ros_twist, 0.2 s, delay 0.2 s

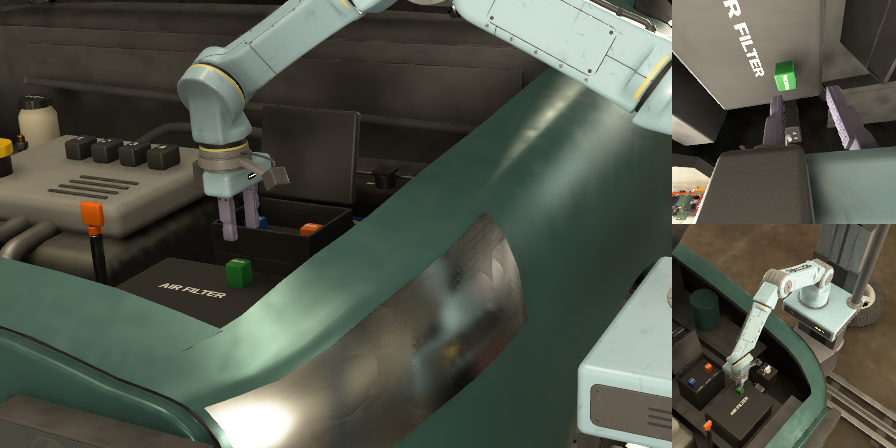R 702 60 225, -1 0 -100, 1 -100 0, 42. Base. Camera -132 1188 724, 48 -81 -34, -87 -49 -6

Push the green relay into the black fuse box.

twist: {linear: {x: -0.001, y: 0.006, z: -0.005}, angular: {x: 0.00, y: 0.00, z: 0.00}}
gripper: {position: 0.042}
cmd_vel: {linear: {x: 0.000, y: 0.000}, angular: {z: 0.00}}
